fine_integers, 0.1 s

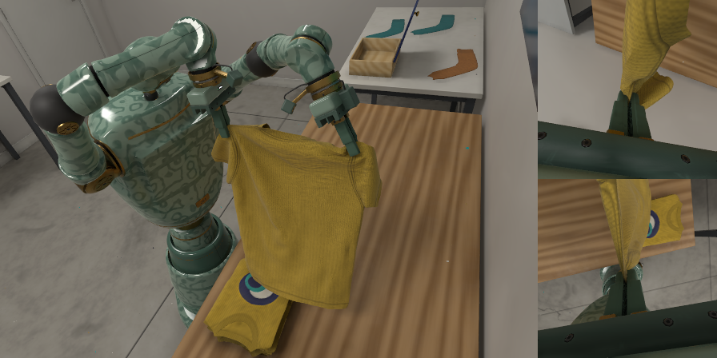R 403 -20 490, 16 -1 -99, 28 -96 6, 2. L 687 65 493, 55 -11 -83, -21 94 -26, 2. Base. Camera 966 -450 947, -54 52 -66, 76 63 -13
40264,-2009,48976,30644,4373,2395,235,68656,6491,49336,-3738,25377,-2604,245,0,0,0

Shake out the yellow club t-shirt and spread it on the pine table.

40293,-2229,48993,30680,4346,2403,0,68689,6264,49314,-3711,25376,-2565,0,3,-25,-4
